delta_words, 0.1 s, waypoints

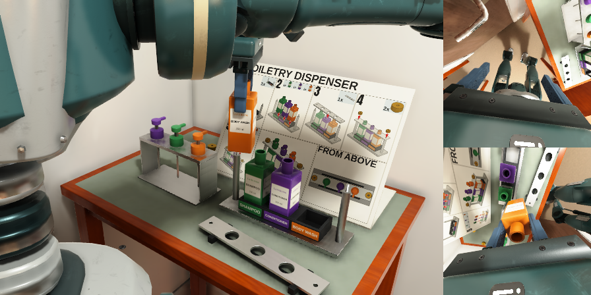R 43 234 711, -1 100 1, -23 1 -97, 46. L -346 121 632, 0 100 0, 99 0 14, 110. Base. Camera 1257, 0 42 91, 100 -1 0

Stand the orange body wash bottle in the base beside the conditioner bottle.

R right 77 up 14 near 7 cw 19 close 4 L right 0 B500500500
